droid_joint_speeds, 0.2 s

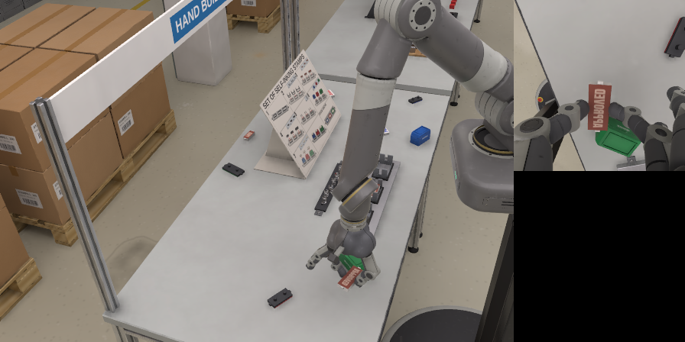R joints -22 40 11 127 -35 17 87, 402 221 952, 1 0 -100, 87 -50 1, 26, tips 0 -26 175, 30 102 173, 0 23 177, -30 96 176. Torso joints 944. Base. Camera 394 1196 2028, 18 -78 -60, -98 -17 -7

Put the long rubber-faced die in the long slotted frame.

[0.60, -0.25, -0.07, 0.43, -0.12, -0.25, -0.52, 0.93, 0.000, 0.000, 0.000, 0.000, -0.006, 0.004, 0.000, 0.000, 0.000, 0.000, 0.000, 0.000, 0.000, 0.000, 0.000, 0.00]
